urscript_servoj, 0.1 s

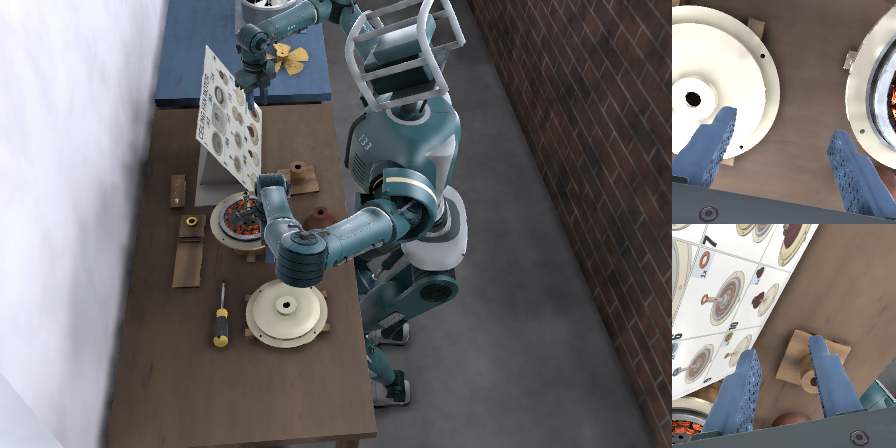R joints 113 60 -105 109 -77 91 -91, 427 -277 230, 1 1 -100, -66 -75 -1, 36. L joints 126 49 -127 134 -83 68 87, 339 186 168, 7 0 -100, 18 -98 2, 68. Torso joints 349. Base. Camera 158 1118 1371, 1 -64 -76, -100 -6 3
servoj([1.9740, 1.0494, -1.8288, 1.9062, -1.3497, 1.5830, -1.5903]) # right
rq_move(171) # right
servoj([2.1971, 0.8588, -2.2153, 2.3340, -1.4474, 1.1819, 1.5222]) # left
rq_move(97) # left
set_torso([0.349])
set_base([0.000, 0.000, 0.0000])

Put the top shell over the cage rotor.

servoj([1.9735, 1.0492, -1.8295, 1.9069, -1.3511, 1.5823, -1.5895]) # right
servoj([2.0661, 1.0853, -2.1729, 2.4062, -1.5765, 1.2891, 1.5071]) # left
